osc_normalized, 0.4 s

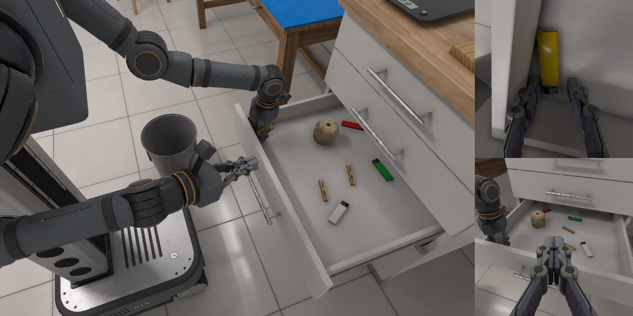R 382 -157 725, 91 26 -31, 28 -96 0, 0. L 525 107 478, -8 6 -100, 29 -95 -8, 36. Camera 240 -480 1235, 20 55 -81, 94 -34 0

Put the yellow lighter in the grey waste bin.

[0.000, 0.000, 0.000, 0.000, 0.000, 0.000, 1.00, -0.002, 0.001, -0.003, -0.042, -0.022, -0.001, 0.43]
